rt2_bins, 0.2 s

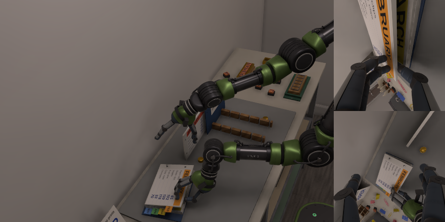R 677 327 206, 29 13 -95, -75 -58 -31, 126, tips 0 -75 145, 12 74 147, -12 74 146. L 599 479 62, 67 43 -61, -69 4 -73, 5, tips 0 14 147, 12 -13 147, -12 -4 144. Base. Camera 97 1275 1243, 42 -65 -63, -88 -47 -10

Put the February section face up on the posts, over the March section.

0 128 128 128 128 128 128 0 128 128 128 128 128 128 128 128 128 128 128 127 128 130 128 255 128 134 132 128 123 131 128 126 129 128 128 128
